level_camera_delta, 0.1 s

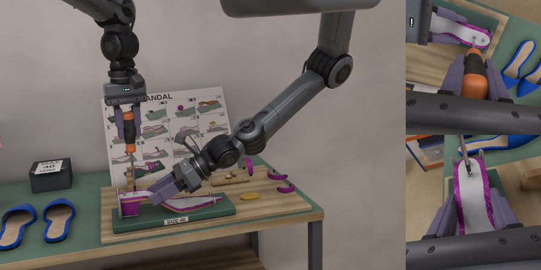R -152 426 1055, -88 45 -15, -17 0 99, 50. L -197 256 1049, 0 100 -1, -94 -1 -34, 30. Base. Camera 504, -2 25 97, 100 7 0

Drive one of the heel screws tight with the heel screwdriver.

R500500500500500500497 L500504500500500500492 B500500500
